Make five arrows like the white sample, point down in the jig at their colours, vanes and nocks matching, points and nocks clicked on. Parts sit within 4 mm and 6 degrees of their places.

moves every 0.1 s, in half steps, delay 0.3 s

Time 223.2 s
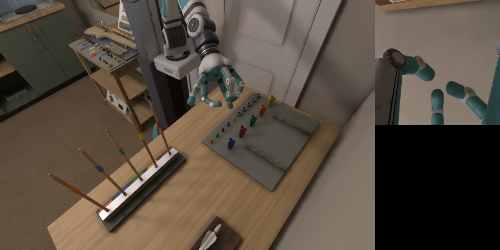C550 R516601349520554418576438478024t500480633i613463629m512516632r488516633l388463629e471532491

R546544538532536470500
R546544541534536471500
R547542544534536471500
R547542547534538474500
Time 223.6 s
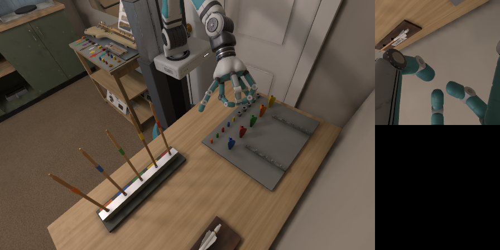C550 R526612358514568428550433445024t500480633i613463629m512516632r488516633l388463629e475533488

R547542547533540475500
R548542548533542478500
R547540550533542481500
R547542552532542483500
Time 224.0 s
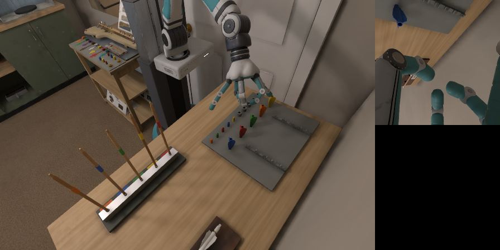C550 R536622368510582443517443420024t500480633i613463629m512516632r488516633l388463629e480534484

R547542555533544484500
R546540557533544487500
R546540557533546490500
R548540561534546492500
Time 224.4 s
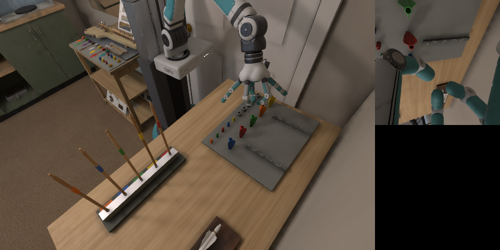C550 R547632380506592462482464409024t500480633i613463629m512516632r488516633l388463629e486537479

R548540561532546494500
R545540558530542497500
R539542553527538500500
R527542542520530502500
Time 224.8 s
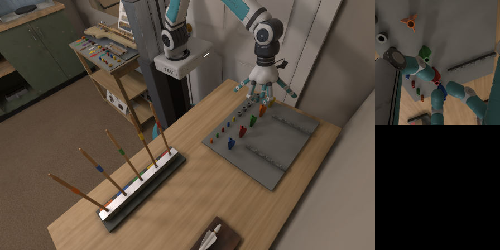C550 R558641393502599484449487415024t500480633i613463629m512516632r488516633l388463629e494541474

R516540527513518501500
R506532514507508498500
R499522504
R497510500500500500500
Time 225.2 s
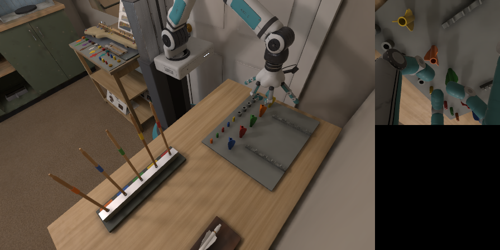C550 R564650403499600499431499428024t500480633i613463629m512516632r488516633l388463629e500546470

hold
hold
hold
hold
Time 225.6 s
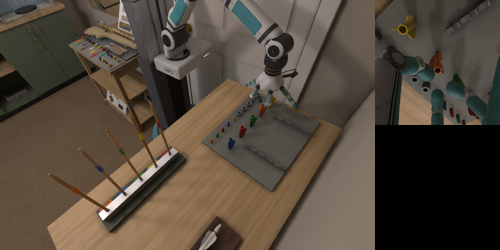C550 R565654403499600500430500428024t500480633i613463629m512516632r488516633l388463629e501547470

hold
R496498499
R494498498
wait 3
R499506501
R499514501
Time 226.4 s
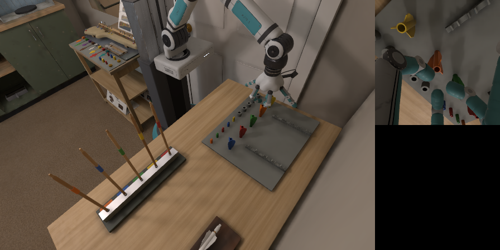C550 R564654403499600500430500428024t500480633i613463629m512516632r488516633l388463629e501547469

R499524501
R499530501
R499532501501500499500
R497528500
R497520500
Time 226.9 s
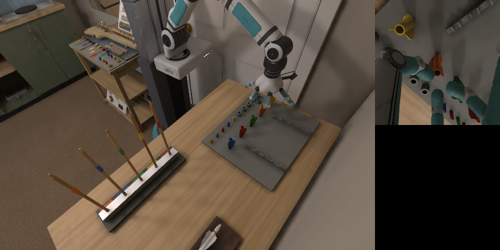C550 R564658403499600500430500428024t500480633i613463629m512516632r488516633l388463629e502548468

R497510500t500502500m499499500r501499500
R497504500t500505500m497496500r503496500
R497502500t500505500
Rt500505500m497496500r503496500
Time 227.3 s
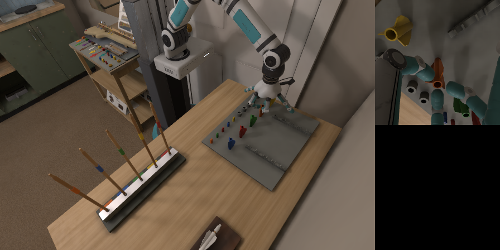C550 R564663403500600501430500428024t500480633i613463629m512516632r488516633l388463629e503549467

Rt500505500m497496500r503496500
Rt500505500m497496500r503496500
Rt500501500m497496500r503496500
Rt500502498m499499498r501498498
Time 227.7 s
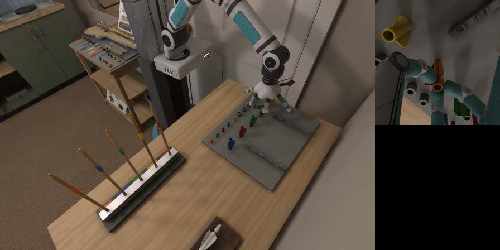C550 R564664403500600501430500428013t500486633i613463629m509512633r491512633l388463629e503550467

R497492500t500504496i497501503m498498496r502497496l503501503
R499482501t500506494i494502505m497497495r503497495l506502505
R500464500t500506495i494502505
R496448499t500505497i494502505l506502505
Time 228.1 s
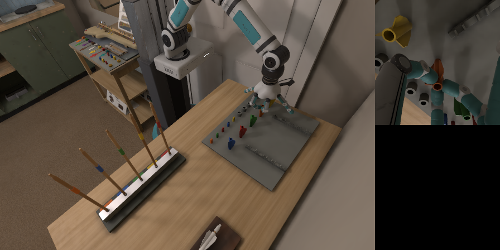C550 R564664403500600501430500428010t500487633i613463629m508510633r492510634l388463629e503549467

R485434492i494502505l506502505
R474428485501500501500i494502505l506502504
R454434470504500504500i494502504m497496498l506502504
R432446456507500504500i495502503l506502504
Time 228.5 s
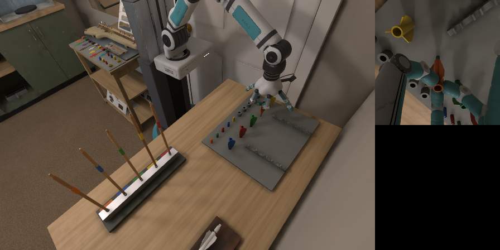C550 R564655403500600500430500428009t500488632i606466635m508511632r492510632l394466635e500546469

R412460443507500504500i497501502l507502504
R400470438507500504500i495502503m497496497l507502504
R394480435507500504500i495502503l507502504
R396486437506500502500i496501502l506502503
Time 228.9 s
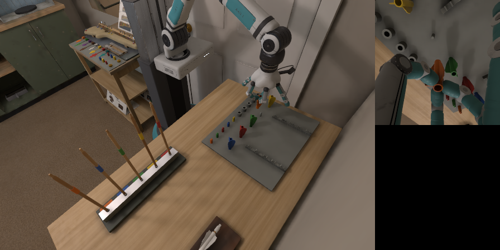C550 R553642396498600504430501428009t500488632i599468640m508510632r492510632l401468640e494544468

R404488442503498503500i497501502
R415488451i497501501
R436492464501500501500
R458496478
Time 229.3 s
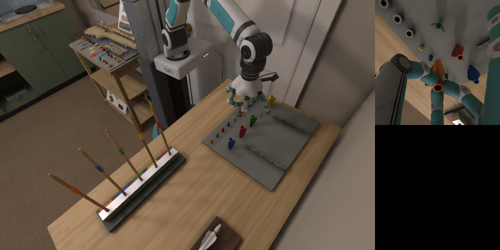C550 R531638382496600509430504428009t500488632i594470643m508510632r492510632l409470644e487545462

R481498491i497501501r503497498
hold
R499496501
hold
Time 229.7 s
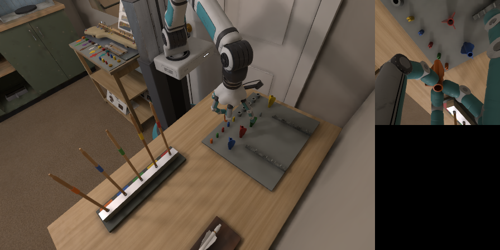C550 R519637375496599510431504428009t500488632i591471644m508510632r492510632l410471644e484546459

hold
hold
R500500503
hold
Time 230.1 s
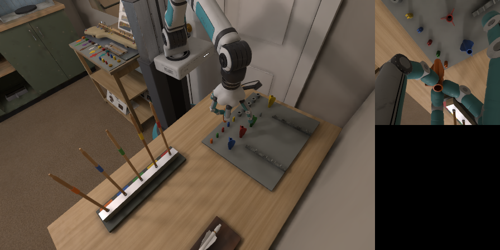C550 R518637375496599510431504428009t500488632i589471645m508510632r492511633l410471644e484546459

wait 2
R499496501
R499488501e500492500
R499480501e500480500
R499470501e501470499
R499464501e501464499
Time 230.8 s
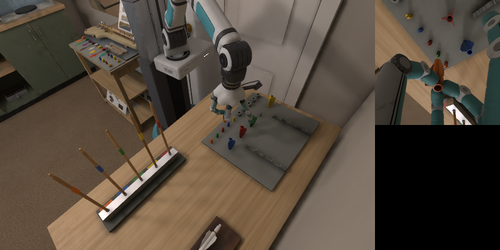C550 R519637375495599510431504428009t500488632i589471645m508510632r492511633l410471644e484546460

R499454501e500460500
R499446501e499458501
R499448501e499458501
R499452501e500458500
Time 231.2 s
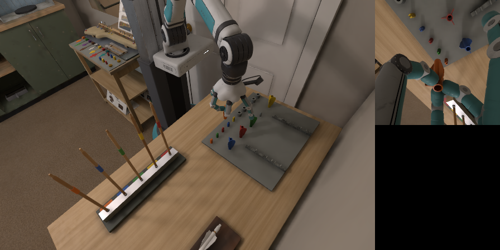C550 R519630375496599510431504428009t500488632i589471645m508510632r492511633l410471644e484538460

R499456501e501458499
R499456501e501458499
R499456501e501458499
R499456501m496496496r504496497e500458500
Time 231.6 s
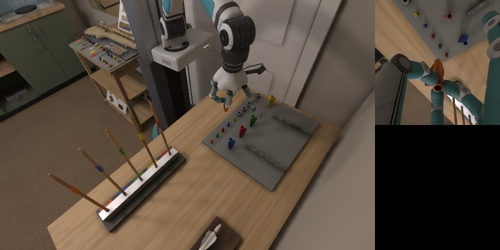C550 R519619375496599510431504428009t500488632i589471645m508510632r492511633l410471644e484529460

R499458501e500458500
R499456501e500458500
R499454501e500458500
R499456501e500458500
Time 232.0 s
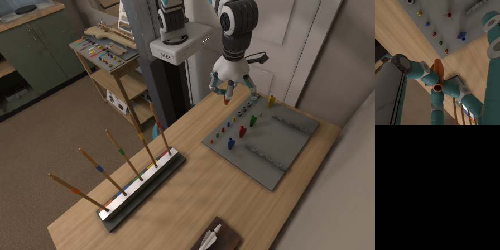C550 R519610375496599510431504428009t500488632i589471645m508510632r492510633l410471644e484520460

R499456501e500458500
R499456501e500458500
R499456501e500458500
R499456501e500458500
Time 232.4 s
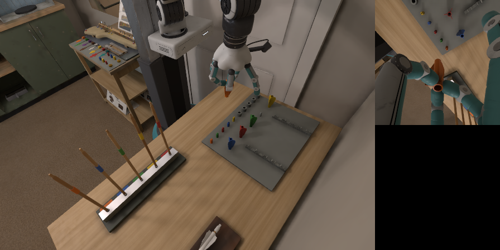C550 R519601375496599510431504428009t500488632i589471645m508510632r492510633l410471644e484510460

R499458501e500458500
R497456503e500458500
R497456503e500458500
R497458500e501460499
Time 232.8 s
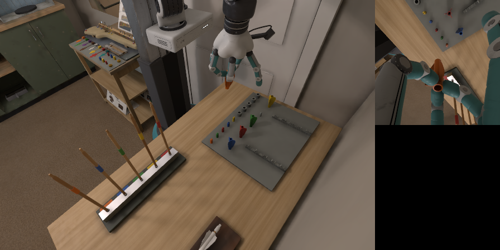C550 R519592375496599510431504428009t500488632i589471645m508510632r492510633l410471644e484501460

R497458500e501460499
R499458501e500460500
R499460501e500460500
R499468501e503462497
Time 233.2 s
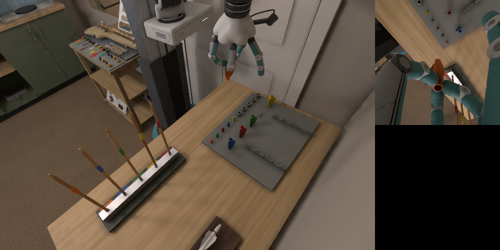C550 R519583375496599510431504428009t500488632i589471645m508510632r492510633l410471644e484492460

R499480501e501472496
R499490501
hold
hold
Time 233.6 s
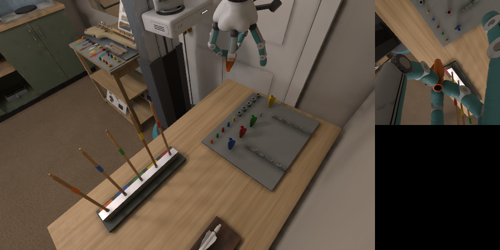C550 R519575375496599510431504428009t500488632i589471645m508510632r492510633l410471644e485484459

hold
hold
hold
B500497500
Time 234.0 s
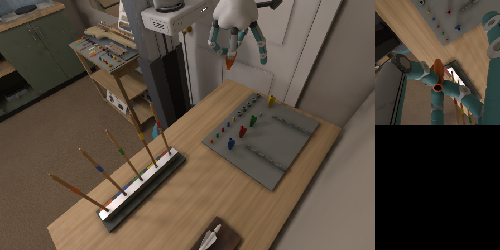C550 R519575375496599510431504428009t500488632i589471645m508510632r492510633l410471644e485484459

B499489499
B497478499
B496467498
B495458497
B495451497
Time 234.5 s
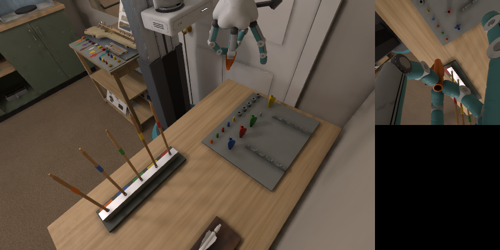C550 R517575373495599509430503428009t500488632i589471645m508510632r492510633l410471644e481484456

B494446497
B493442496
B492439496
B493438496
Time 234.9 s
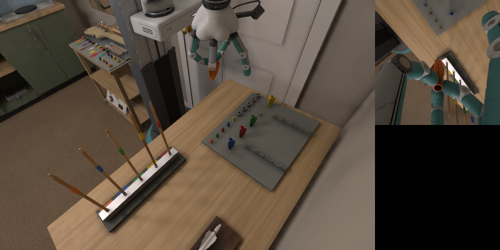C550 R501575359496599510430504429009t500488632i589471645m508510632r492510633l410471644e465484442

B493439496
B493442497
B494447497
B495454497
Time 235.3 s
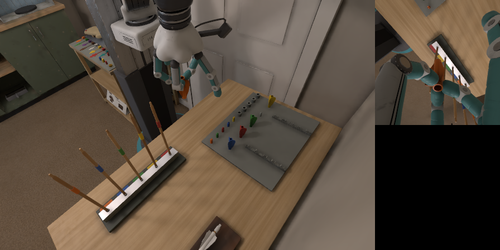C550 R479575341496599510429504430009t500488632i589471645m508510632r492510633l410471644e445484424

B496462497
B497471498
B498480499
B499491500
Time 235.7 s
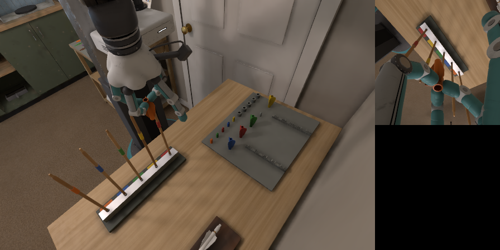C550 R461575326496599510428504430009t500488632i589471645m508510632r492510633l410471644e429484411

hold
hold
hold
hold
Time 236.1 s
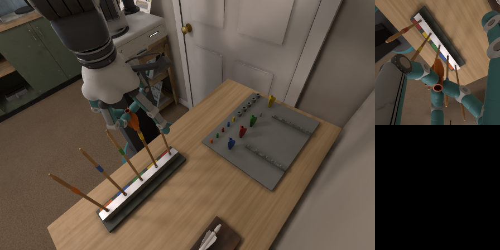C550 R456575321496599510428504430009t500488632i589471645m508510632r492510633l410471644e425484407

hold
hold
hold
R484496494
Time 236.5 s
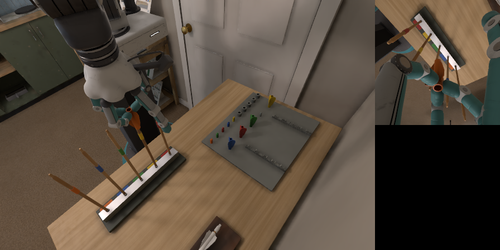C550 R456575321496599510428504430009t500488632i589471645m508510632r492510633l410471644e425484407

R464494484t500504497m496497497r504497496
R436492470499500499500t500503498m496498497r504497497
R414488458497498497500
R397486451497498497500r504498497
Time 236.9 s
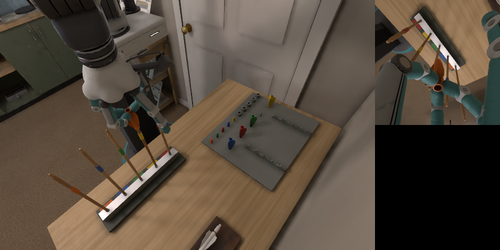C550 R454575320496599510428504430009t500488632i589471645m508510632r492510633l410471644e423484406

R386484447496500496500i501500500m497498498
R382484446493498496500l499500500
R384484450491498498500i502499499
R397488459492498500500l498500499
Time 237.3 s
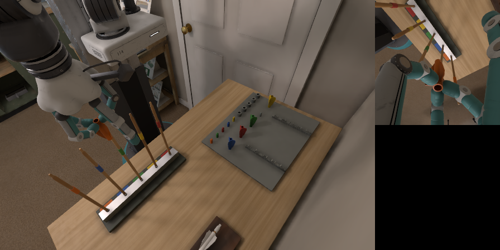C550 R435572311498600508429504430009t500488632i589471645m508511632r492510633l410471644e416486402

R416494468492498500500
R444498479493498499500i502499499r503498498
R468502491l499499499
R486500498
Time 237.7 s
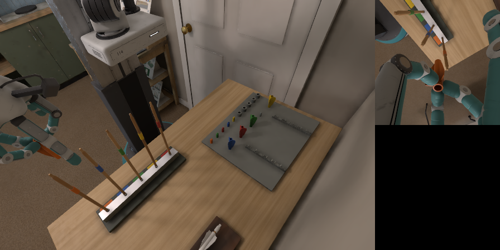C550 R412570300500600503430502429009t500488632i591471644m508511632r492511632l409471644e408489398

R496498502499500501500l499499500
hold
hold
hold
